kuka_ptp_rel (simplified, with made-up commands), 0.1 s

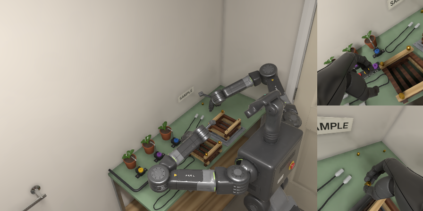R joints 113 44 -120 108 63 -84 132, 521 -266 113, 19 10 -98, 49 -87 1, 7, tips 16 36 125, 24 57 125, 6 59 126, -10 43 56, -22 42 51. L joints 93 44 -82 136 61 -86 92, 377 81 163, -1 -17 -98, -100 5 0, 40, tips 15 -19 125, 24 -74 125, 7 -74 125, -10 -41 66, -21 -39 59. Torso joints 311. Base. Camera -375 939 1391, 59 -51 -63, -71 -70 -10

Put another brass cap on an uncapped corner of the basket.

R: PTP_REL {A1 0.47, A2 -1.60, A3 1.13, A4 2.18, A5 1.51, A6 -2.19, A7 2.75}
R: GRIP(0.0)
L: PTP_REL {A1 -0.10, A2 -0.01, A3 -0.08, A4 -0.01, A5 -0.14, A6 0.05, A7 0.02}
L: GRIP(39.6)
